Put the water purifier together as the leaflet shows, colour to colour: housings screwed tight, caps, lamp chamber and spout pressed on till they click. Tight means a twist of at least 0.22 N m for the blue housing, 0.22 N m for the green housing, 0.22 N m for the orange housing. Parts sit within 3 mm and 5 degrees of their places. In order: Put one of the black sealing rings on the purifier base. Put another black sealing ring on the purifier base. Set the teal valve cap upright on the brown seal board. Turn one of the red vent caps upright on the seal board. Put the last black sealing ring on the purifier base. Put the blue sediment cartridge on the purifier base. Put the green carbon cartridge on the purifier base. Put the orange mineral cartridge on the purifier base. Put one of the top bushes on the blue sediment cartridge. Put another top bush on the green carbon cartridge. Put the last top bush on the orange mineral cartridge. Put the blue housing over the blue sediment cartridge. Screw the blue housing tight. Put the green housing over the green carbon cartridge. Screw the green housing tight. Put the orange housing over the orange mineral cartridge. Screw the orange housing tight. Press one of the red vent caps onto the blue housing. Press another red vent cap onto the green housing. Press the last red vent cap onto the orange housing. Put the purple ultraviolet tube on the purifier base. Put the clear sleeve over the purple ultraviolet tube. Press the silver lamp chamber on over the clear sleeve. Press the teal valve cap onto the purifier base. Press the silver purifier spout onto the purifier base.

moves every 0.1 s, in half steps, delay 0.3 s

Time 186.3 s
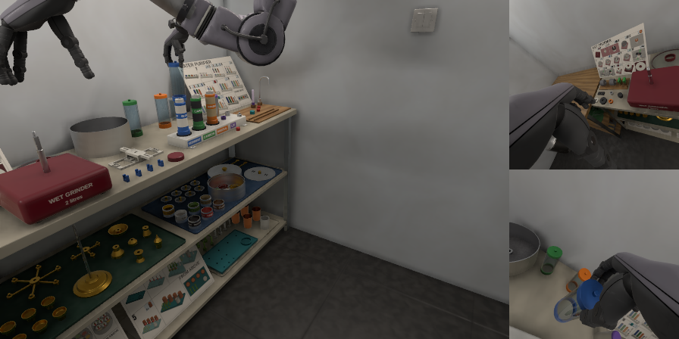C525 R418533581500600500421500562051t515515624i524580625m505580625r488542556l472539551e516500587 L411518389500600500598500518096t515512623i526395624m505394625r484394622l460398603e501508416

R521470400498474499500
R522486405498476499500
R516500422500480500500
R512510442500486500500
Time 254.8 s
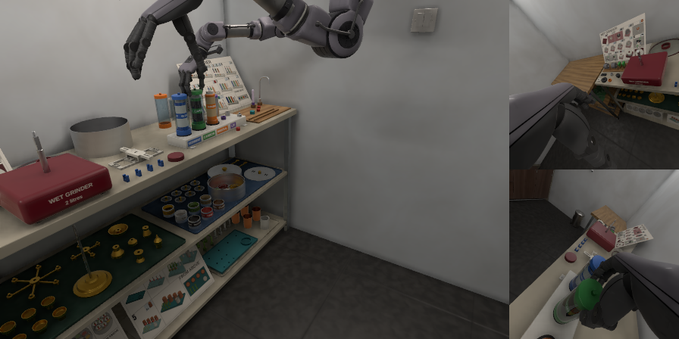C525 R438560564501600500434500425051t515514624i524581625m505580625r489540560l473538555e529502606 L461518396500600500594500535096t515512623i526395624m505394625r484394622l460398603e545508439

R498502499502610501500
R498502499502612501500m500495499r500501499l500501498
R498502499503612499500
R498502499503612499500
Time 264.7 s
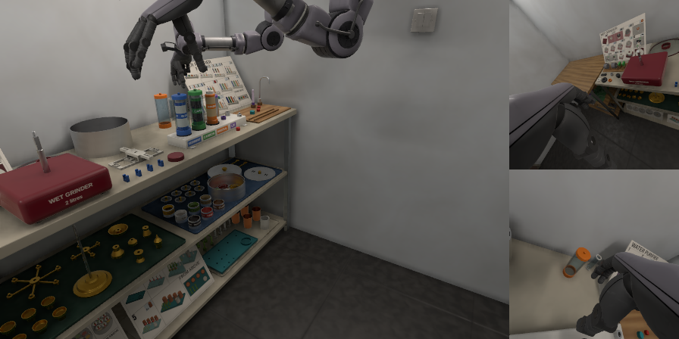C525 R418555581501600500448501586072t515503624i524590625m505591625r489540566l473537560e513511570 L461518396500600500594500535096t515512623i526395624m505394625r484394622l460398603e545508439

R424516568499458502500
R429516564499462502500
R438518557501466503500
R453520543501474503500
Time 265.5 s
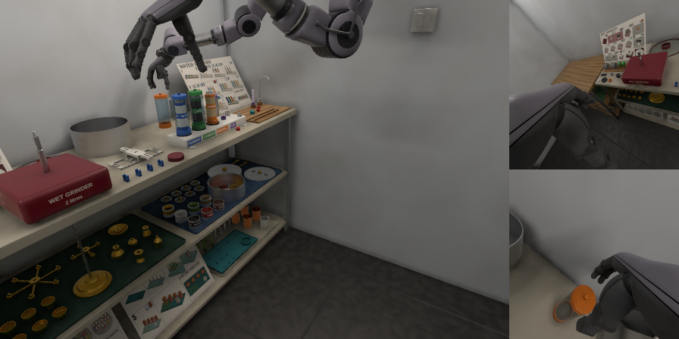C525 R390561606500600500412500548073t515503624i524590625m505591625r489540566l473537560e492498585 L461518396500600500594500535096t515512623i526395624m505394625r484394622l460398603e545508439

R500500500
R500502500
R501516498
R502530497
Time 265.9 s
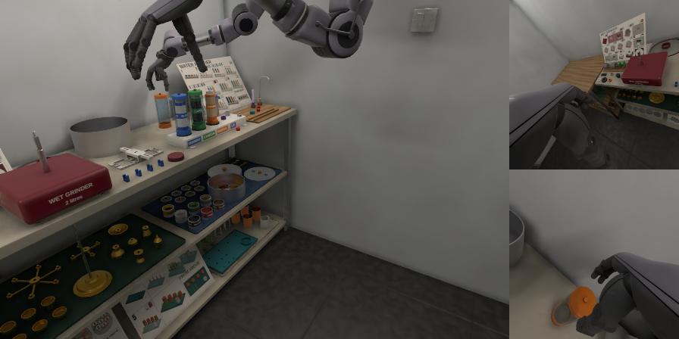C525 R389563607500600500411500546073t515503624i524590625m505591625r489540566l473537560e490497585 L461518396500600500594500535096t515512623i526395624m505394625r484394622l460398603e545508439

R502538497
R501534498t500502500i500498500m500499500
R500524500t500506500i500495500m500495500
R500514500
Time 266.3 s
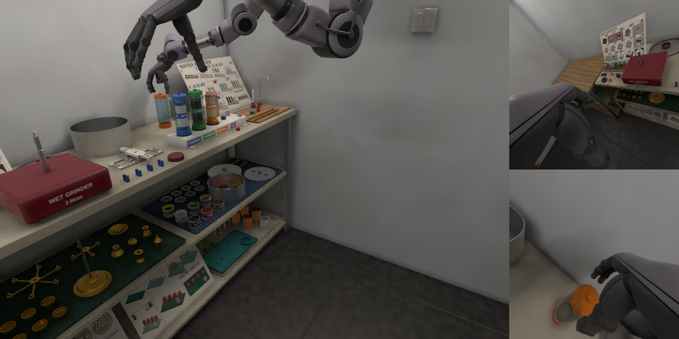C525 R389567607500600500411500546073t515503624i524590625m505591625r489540566l473537560e489497583 L461518396500600500594500535096t515512623i526395624m505394625r484394622l460398603e545508439

R500506500t500505500m500498499
R500502500t500501500m500499500
Rm500499500
Rt500501500i500498500
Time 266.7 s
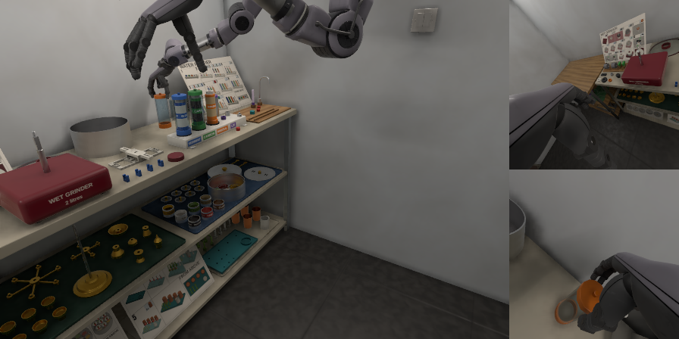C525 R389571607500600500411500546063t515508624i524586625m505586625r489540566l473537560e486496580 L461518396500600500594500535096t515512623i526395624m505394625r484394622l460398603e545508439

Rt500505500i499494500m500496500
Rt500508500i499491500m500493500
Rt500511500i499490500m500490500
Rt500502500i500499500m500499500
Rt501512499i500496500m500497499r500500498l500500498
Rt502521497i499492499m500494498r500500497
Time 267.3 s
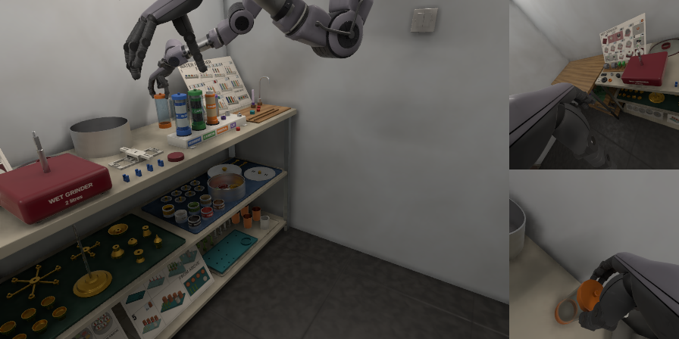C525 R389572607500600500411500546054t515512624i524581625m505582625r489540566l473537560e486496580 L461518396500600500594500535096t515512623i526395624m505394625r484394622l460398603e545508439

Rt502524496i499489499m500490498l500500497
Rt502524495i499486498m500488497r500500497
Rr500500497l500500498
R500496500t502523496l500500498
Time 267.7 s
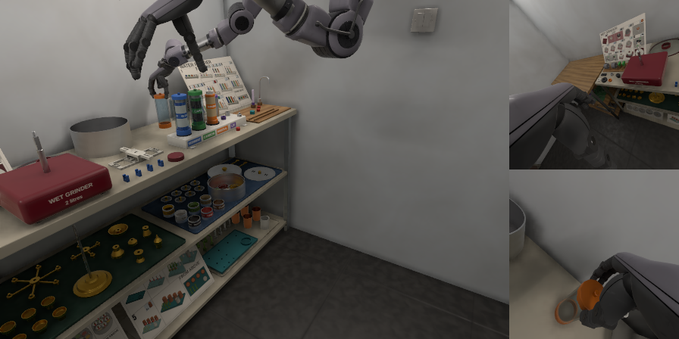C525 R389571607500600500411500546051t515514624i524580625m505581625r489540564l473537558e486496580 L461518396500600500594500535096t515512623i526395624m505394625r484394622l460398603e545508439

R508478496r500500497l500500498
R517458489
R538446475r500501497l500501498
R557442461
R573442450
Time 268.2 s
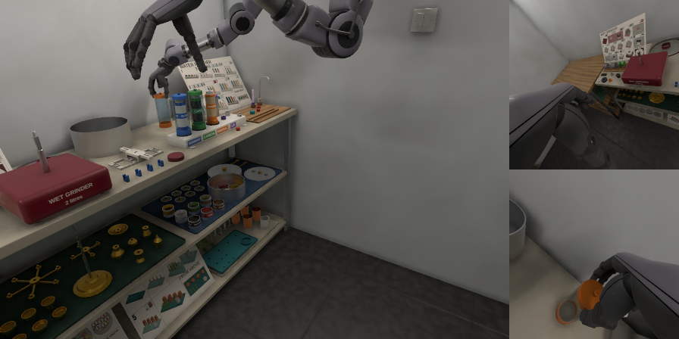C525 R389570606500600500411500546051t515514624i523580625m505581625r489540560l473537555e488497581 L461518396500600500594500535096t515512623i526395624m505394625r484394622l460398603e545508439

R578442446m500489498r500501498l500501498
R576446447
R567452453
R541468470
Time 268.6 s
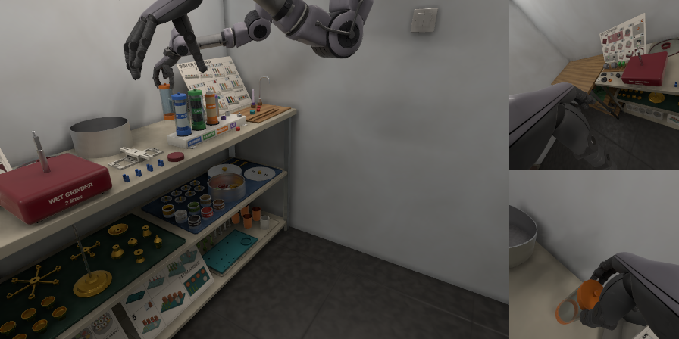C525 R400558599499600500411499546051t515514624i523580625m505581625r488541557l473538553e504503590 L461518396500600500594500535096t515512623i526395624m505394625r484394622l460398603e545508439

Rr500501500l500501499
R501498498
hold
hold
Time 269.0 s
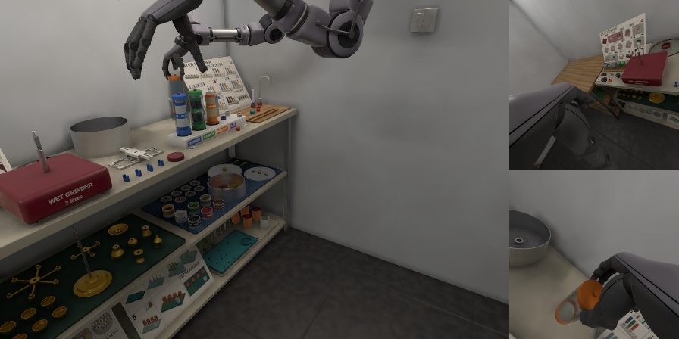C525 R414549590499600500411499546051t515514624i523580625m505580625r488542556l472539551e517506594 L462518396500600500594500535096t515512623i526395624m505394625r484394622l460398603e545508439

B493495500
B481486501
R503500507 B470477501
B465473501
